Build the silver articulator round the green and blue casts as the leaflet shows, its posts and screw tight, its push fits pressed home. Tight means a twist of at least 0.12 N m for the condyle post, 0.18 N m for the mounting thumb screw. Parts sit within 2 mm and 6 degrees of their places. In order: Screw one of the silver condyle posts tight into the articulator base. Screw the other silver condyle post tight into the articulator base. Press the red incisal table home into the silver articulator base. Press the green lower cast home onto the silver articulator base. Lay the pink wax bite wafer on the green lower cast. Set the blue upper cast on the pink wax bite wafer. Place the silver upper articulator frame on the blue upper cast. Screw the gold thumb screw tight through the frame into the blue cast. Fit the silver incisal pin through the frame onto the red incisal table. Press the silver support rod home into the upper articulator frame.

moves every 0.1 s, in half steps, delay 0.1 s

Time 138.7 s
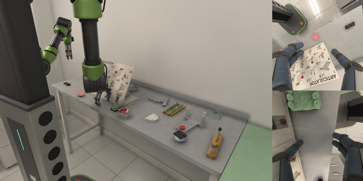C524 R444654532498600498442497419076t500453645i512546647m488546647e456577437 L381580574500600500472500596074t500546646i512455647m488455647e363577492

R511458493t500506500i500496500m500496500
R526456485t500499500i500500499m500500499
R544460477500502500500i500501500
R563470468i500501500m500501500
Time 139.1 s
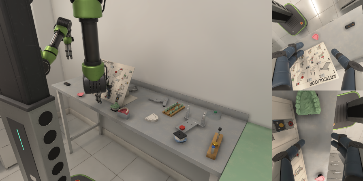C524 R447647530498600498442497419070t500457645i512543646m488544647e457578434 L381580574500600500472500596074t500546646i512455647m488455647e363577492

R576478463500502498500
R576484465500502498500
R569488468
R549492476500502500500
